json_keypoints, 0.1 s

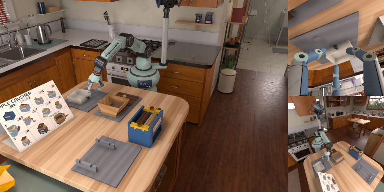R 501 -442 1048, -19 -37 -91, 16 -93 34, 60, tips 0 -38 146, 33 19 147, -33 19 147. Base. Camera 2033 -170 1845, -86 7 -50, 9 100 -1
{"arm": {"points": [523.6, -397.9, 1157.6, 494.3, -405.3, 1034.7, 506.9, -479.3, 1062.2], "thumb": [0.0, -37.7, 146.5], "index": [33.3, 19.4, 146.5], "middle": [-32.8, 18.9, 146.7]}, "base": [0.0, 0.0, 0.000]}

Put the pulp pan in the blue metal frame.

{"arm": {"points": [502.6, -433.9, 1152.3, 488.4, -434.4, 1026.6, 475.3, -508.4, 1053.7], "thumb": [0.0, -37.5, 146.3], "index": [33.5, 19.5, 146.6], "middle": [-33.0, 18.6, 146.8]}, "base": [0.1, 0.0, 0.000]}
